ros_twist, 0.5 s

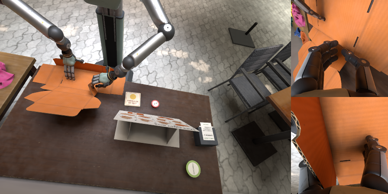R 456 -137 13, 5 0 -100, 100 2 5, 126, tips 0 -76 144, 23 74 147, 0 74 147, -23 74 146. L 576 61 62, 12 -70 -70, -11 69 -71, 8, tips 0 14 145, 23 -12 146, 0 -12 146, -23 -9 145. Base. Camera 1052 326 883, -48 9 -87, -12 98 16

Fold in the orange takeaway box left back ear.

right_twist: {linear: {x: 0.000, y: 0.000, z: 0.000}, angular: {x: 0.00, y: 0.00, z: 0.00}}
right_gripper: {position: 0.118}
right_thumb: {thumb_x: 0.000, thumb_y: 0.000, thumb_z: 0.002}
right_index: {index_x: 0.000, index_y: 0.000, index_z: 0.000}
right_middle: {middle_x: 0.000, middle_y: 0.000, middle_z: 0.000}
right_ring: {ring_x: 0.000, ring_y: 0.000, ring_z: 0.000}
left_twist: {linear: {x: -0.046, y: 0.114, z: 0.009}, angular: {x: 0.00, y: 0.00, z: 0.00}}
left_gripper: {position: 0.009}
left_thumb: {thumb_x: 0.000, thumb_y: 0.000, thumb_z: 0.000}
left_index: {index_x: 0.000, index_y: 0.000, index_z: 0.000}
left_middle: {middle_x: 0.000, middle_y: -0.002, middle_z: 0.000}
left_ring: {ring_x: 0.000, ring_y: -0.005, ring_z: 0.001}
cmd_vel: {linear: {x: 0.000, y: 0.000}, angular: {z: 0.000}}
